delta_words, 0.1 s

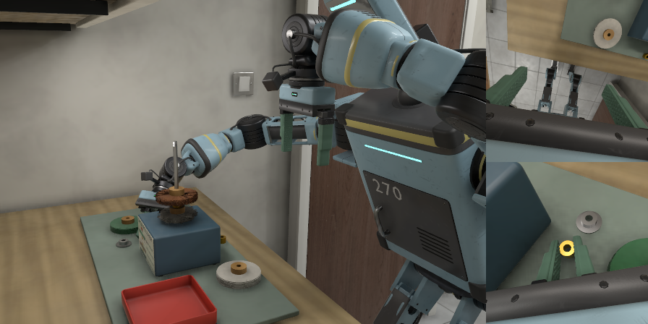R -259 478 1065, -27 64 -72, -94 -1 34, 19. L 114 182 780, 0 100 0, -44 0 90, 110. Base. Camera 507, 0 25 97, 100 -1 0

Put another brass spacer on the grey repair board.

R left 1 open 19 L right 0 B500500500
